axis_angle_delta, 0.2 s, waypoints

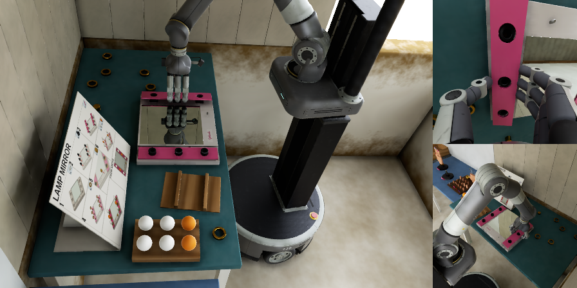R 514 -140 901, 2 19 -98, 13 97 19, 51, tips 0 -38 176, 30 36 178, 0 36 178, -30 36 178. Base. Camera 731 1059 1923, -23 -64 -73, -97 22 11

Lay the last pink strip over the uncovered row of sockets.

position: 0.1 0.3 0.0; rotation: -1.00 0.04 0.00 3.2; gripper: 3.6; thumb: 0.0 1.1 -0.3; index: 0.0 -0.6 -0.1; middle: 0.0 -0.6 -0.1; ring: 0.0 -0.6 -0.1
base: 0.0 0.0 0.0
